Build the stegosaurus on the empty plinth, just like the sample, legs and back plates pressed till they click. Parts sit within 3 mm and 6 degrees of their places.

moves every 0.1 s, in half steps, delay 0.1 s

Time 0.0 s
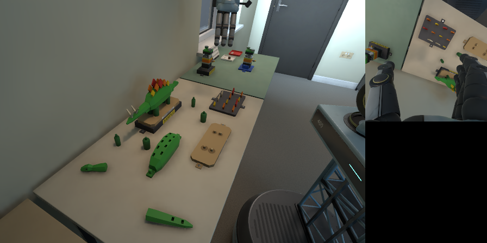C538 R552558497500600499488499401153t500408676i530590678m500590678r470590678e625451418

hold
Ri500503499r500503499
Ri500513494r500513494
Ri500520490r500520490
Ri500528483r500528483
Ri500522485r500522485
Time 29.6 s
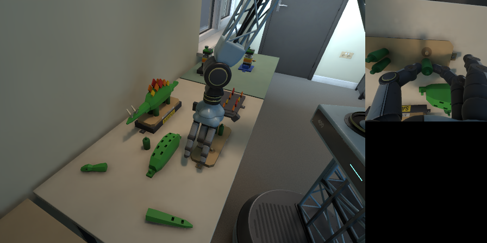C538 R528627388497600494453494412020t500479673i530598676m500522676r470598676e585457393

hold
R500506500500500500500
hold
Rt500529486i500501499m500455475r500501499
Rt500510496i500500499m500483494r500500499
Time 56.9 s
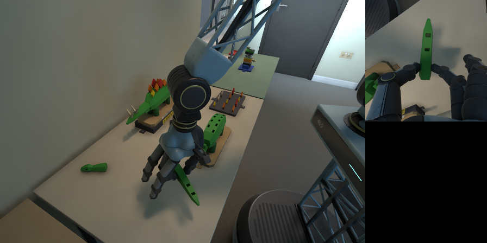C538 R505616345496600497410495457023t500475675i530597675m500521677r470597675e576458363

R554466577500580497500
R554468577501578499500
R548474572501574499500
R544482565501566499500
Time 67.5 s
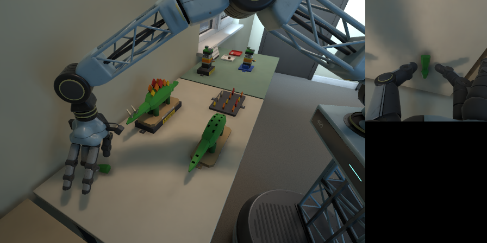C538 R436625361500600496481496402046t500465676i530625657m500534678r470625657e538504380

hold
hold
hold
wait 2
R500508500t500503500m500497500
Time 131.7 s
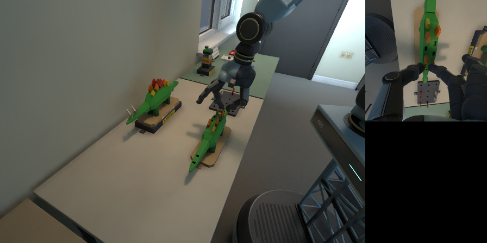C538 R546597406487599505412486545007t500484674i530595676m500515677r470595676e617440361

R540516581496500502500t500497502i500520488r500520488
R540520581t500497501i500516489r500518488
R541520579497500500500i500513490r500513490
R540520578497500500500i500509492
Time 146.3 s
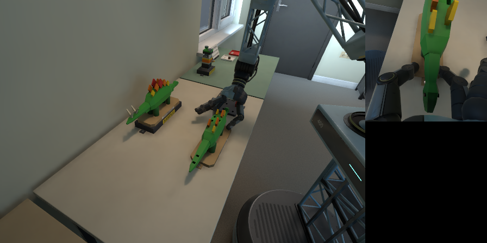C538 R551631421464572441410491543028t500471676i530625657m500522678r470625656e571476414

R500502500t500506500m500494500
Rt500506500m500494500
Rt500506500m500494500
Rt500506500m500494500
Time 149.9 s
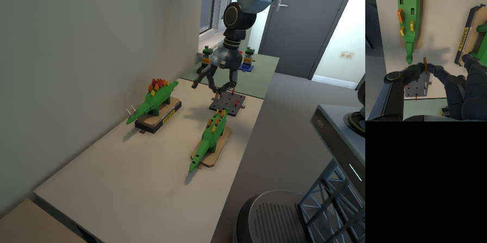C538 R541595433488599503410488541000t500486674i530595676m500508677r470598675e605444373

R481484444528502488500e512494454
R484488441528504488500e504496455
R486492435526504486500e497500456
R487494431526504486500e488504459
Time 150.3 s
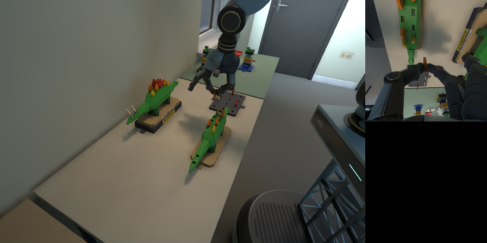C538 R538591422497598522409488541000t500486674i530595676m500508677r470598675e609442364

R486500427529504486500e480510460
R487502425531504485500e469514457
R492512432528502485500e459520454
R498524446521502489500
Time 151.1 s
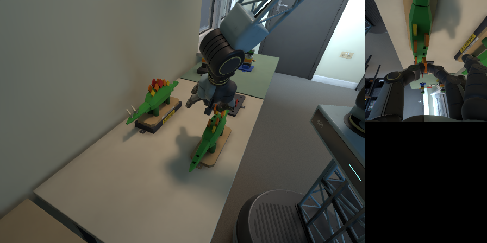C538 R535596400513586550409490541000t500486674i530595676m500508677r470598675e598447348

Rt500524488i500492503m500459473r500495502
Rt500519491i500492503m500466479r500495502
Rt500515493i500498501m500471483r500496501
Ri500503499r500498500
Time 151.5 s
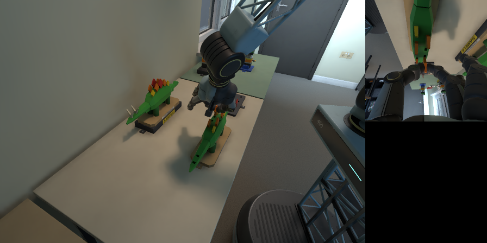C538 R536597400513586550409490541000t500486675i530588679m500508678r470594677e597447348

Ri500506498
hold
Ri500504498r500502499
hold
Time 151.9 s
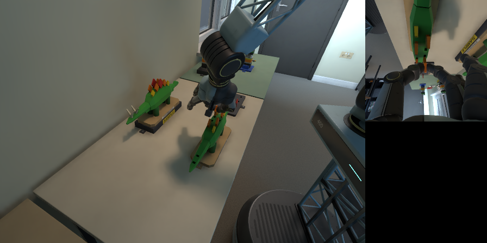C538 R536596400513586550409490541000t500485675i530592678m500508678r470592677e597447348

hold
R500502503
R499504507500504500500
R500508508
R500512506
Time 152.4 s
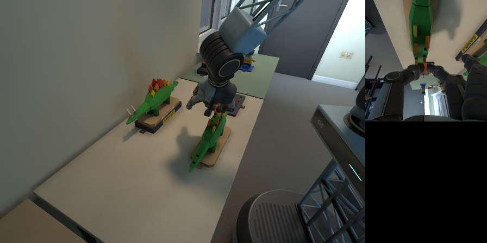C538 R536597401514586549410490542000t500485675i530594676m500508678r470593677e597448348

R501512501
R500512500
R500518500
R501524501
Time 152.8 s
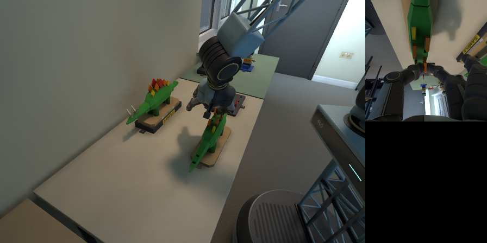C538 R536600401514586549410490542000t500485675i530594676m500508678r470593677e594449347

R500524503
R502520504
R502520504t500521490i500501500m500466480r500501500
Rt500524488m500461475
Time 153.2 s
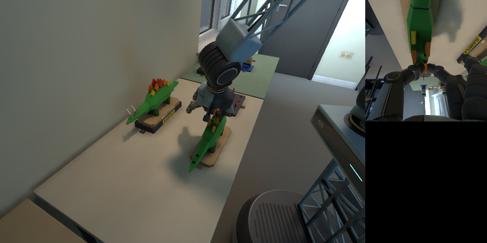C538 R536602401514586549410490542000t500486674i530594676m500509677r470593677e591450346

R502514504t500527485m500456470r500501500
R500506503499500501500t500531483m500451465
R500504500t500534480m500448459
R500504500t500536478m500446456
hold
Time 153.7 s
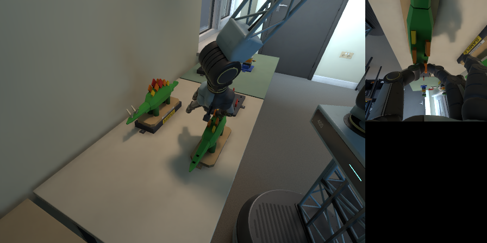C538 R536602401514586549410490542000t500486674i530595676m500508677r470595676e592450347

hold
R499502501t500526486m500458472
Rt500508497m500486494
R499500501t500499500m500499500
R499498501m500501500
R497498503t500499500
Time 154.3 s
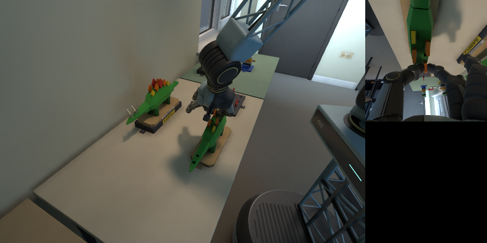C538 R535602401514586549410490542002t500485674i530595676m500510678r470595676e592450347

R496496504
R497488503t500498500m500501500
R502478504t500498499m500502499
R511468515499500501500
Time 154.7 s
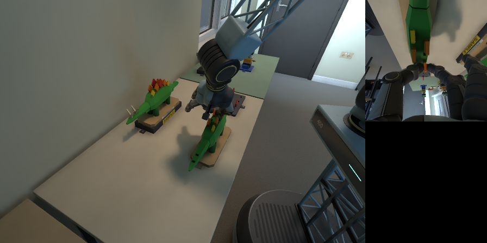C538 R535601402514586549410490542005t500483675i530595676m500511677r470595676e593450347

R521468533494500503500m500501500
R536484558487500505500
R548502575483502506500
R553518584482502508500
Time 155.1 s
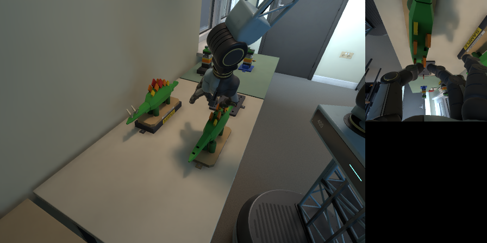C538 R540596410511589544410490543007t500482673i530595676m500512677r470595676e600446353

R553524584483500509500e514492543
R553528581483500509500t500499501e503498532
R551524580483500509500e497502530
R551524580485500508500t500500501i500505497m500501500r500506497e493504537
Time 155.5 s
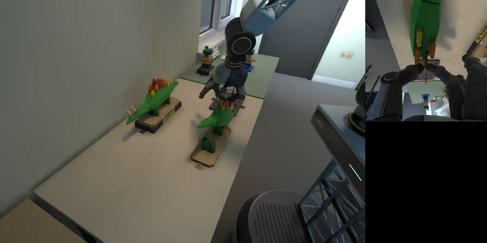C538 R551601427506595532411490545007t500482673i530595676m500512677r470595676e604444362

R548522575485500508500i500507497r500507497e490506543
R544520568486500506500t500500501i500516491m500504500r500516491e490506546
R539518564487498505500t500500502i500519488m500504501r500518489e492506550
R539520561487498505500t500499502i500516489r500516489e494508554
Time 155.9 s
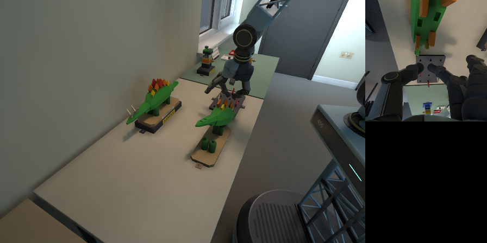C538 R560606441501598522412491546009t500482674i530606671m500514677r470606671e602445371

R538518559489500506500t500499501i500513490r500514490e497508557
R538518557489500506500i500509493m500501500r500509492e495510558
R538520559487500505500i500506495r500506495e491514560
R541528565486498506500i500504497r500502498e481524567
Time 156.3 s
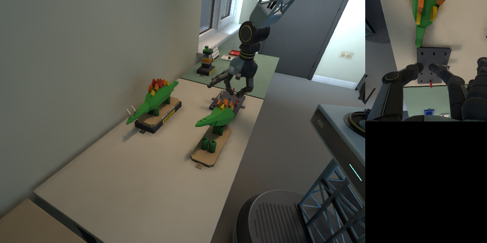C538 R568610453497599513412491546012t500481676i530622659m500516678r470622659e601447383

R542534563486498506500r500505496e476528570
R533538552489500506500e483528569
R523536534493500505500r500503497e491522560
R512528517e500514541
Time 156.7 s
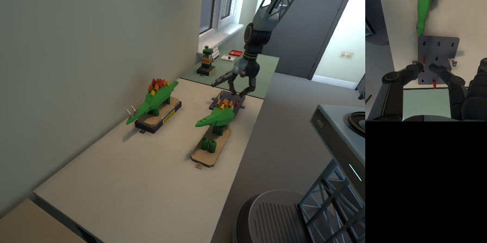C538 R575617465493600504412492547013t500481676i530625657m500517678r470625657e596452397

R504518504e502506524
R500508500500500500500e503502511
Re503500503
hold
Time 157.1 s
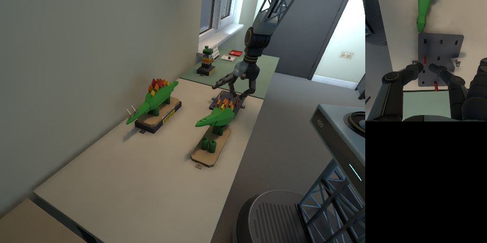C538 R576620467492600503412492547013t500481676i530625657m500517678r470625657e596454403

hold
hold
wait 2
R500506500
R500514500
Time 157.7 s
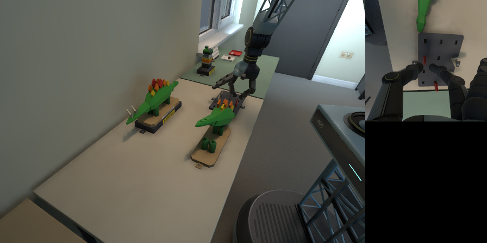C538 R576620466492600503412492547013t500481676i530625657m500517678r470625657e597454403

R501524499
R501528499
R501524499
R501514501
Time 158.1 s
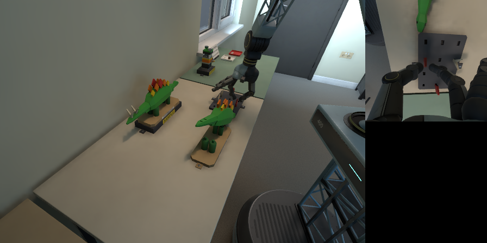C538 R576624466492600503412492547013t500481676i530625657m500517678r470625657e595456406

R500506500
R500502500
hold
hold
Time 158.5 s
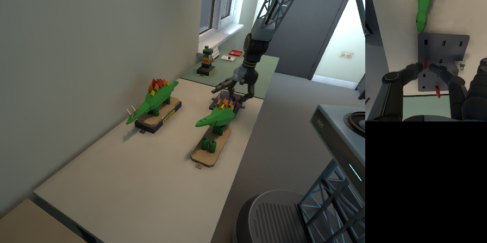C538 R576626466492600503412492547013t500481676i530625657m500517678r470625657e595457408

Rt500503500m500497500
Rt500505500m500495500
hold
Rt500505500m500495500
Rt500505500m500495500
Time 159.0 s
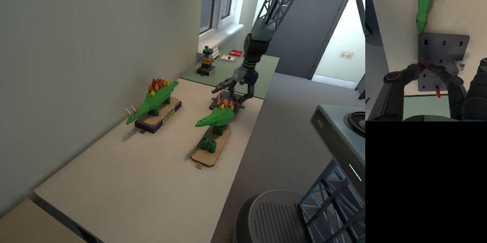C538 R576626466492600503412492547005t500485676i530625657m500513678r470625657e595457408

Rt500506497i500499501m500489495r500499501
Rt500521489i500496503m500467481r500494505
Rt500533478i500493506m500450462r500493506
Rt500537475i500493506m500447456r500493506
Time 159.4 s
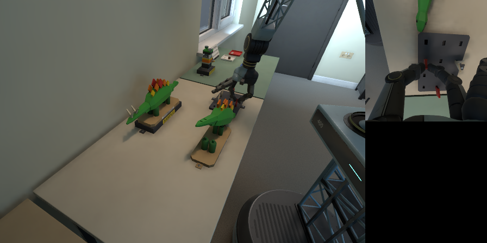C538 R576626466492600503412492547000t500487675i530624658m500510678r470623658e595457408

Ri500492506m500446457r500492506
Rt500536477i500492506r500492506
Ri500492506r500492506
Ri500492505r500492505
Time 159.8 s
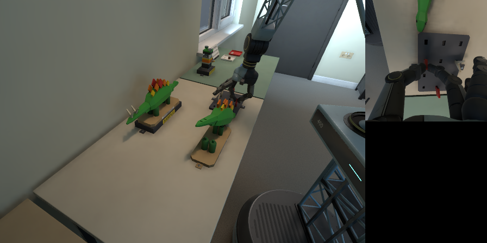C538 R576626467492600503412492547000t500489674i530614666m500510677r470614666e595457408

Ri500492505r500492505
R500494500i500494504m500446457r500492505
R500482500i500493504r500492504
R498468496
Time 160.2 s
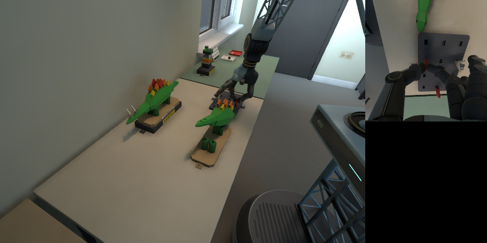C538 R576626467492600503412492547000t500489674i530605671m500510677r470605672e595457408

R494456489i500498501
R486452479t500535477i500498501r500496502
R476452467
R463452455
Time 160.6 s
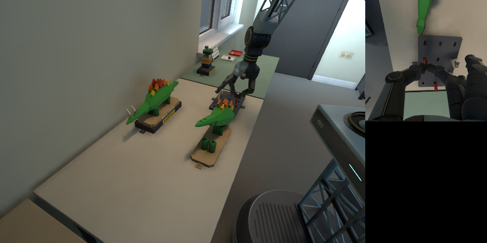C538 R575618464492600503412491547000t500489674i530601674m500510677r470598675e598453400

R448448441500500500500e527470438
R434444430e540470442
R423442427e539472443
R416440425500500503500e529478442
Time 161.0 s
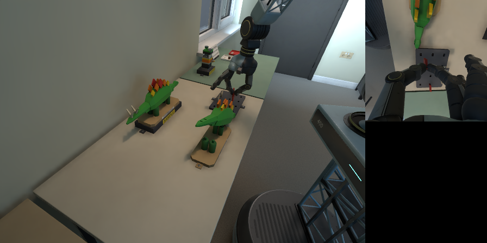C538 R565607453492600504412491547000t500489674i530600675m500510677r470595676e604447388

R414442426e520482445
R415442424e518486451
R415442424
R420444418
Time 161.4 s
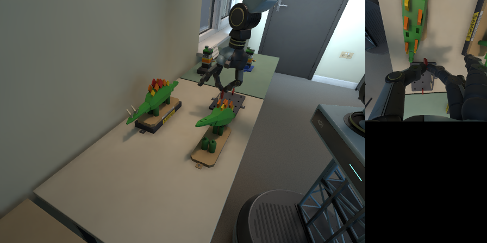C538 R548595437491600504412490547000t500489674i530600675m500510677r470595676e609443376

R433448408500500503500
R449458399
R470470394
R489488397
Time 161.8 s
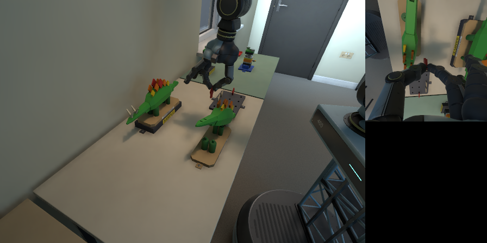C538 R533584418490599505412489547000t500489674i530600675m500510677r470595676e614440368

R502508407
R508530426
R509546452500498500500t500534478i500498500m500446456r500499500
R505548474
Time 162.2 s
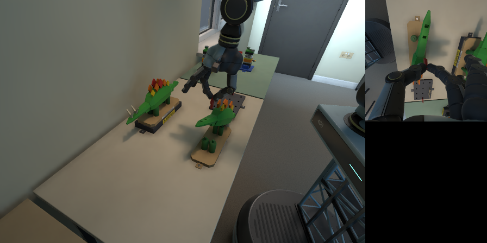C538 R533585399490599505412489547000t500489674i530600675m500510677r470595676e619439364

R502536489i500498501
R501522499i500497501
hold
hold
